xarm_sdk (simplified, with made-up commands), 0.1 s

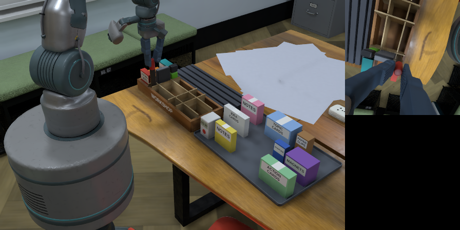R 443 44 915, -1 1 -100, -93 36 1, 18. Base. Camera -513 -756 1556, 66 48 -58, 57 -82 -3
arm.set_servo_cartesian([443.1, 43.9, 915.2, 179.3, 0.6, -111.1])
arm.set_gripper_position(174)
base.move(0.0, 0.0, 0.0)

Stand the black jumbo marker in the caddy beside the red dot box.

arm.set_servo_cartesian([442.9, 43.7, 909.5, 179.4, 0.6, -111.1])
arm.set_gripper_position(154)
base.move(0.1, -0.1, 0.0)
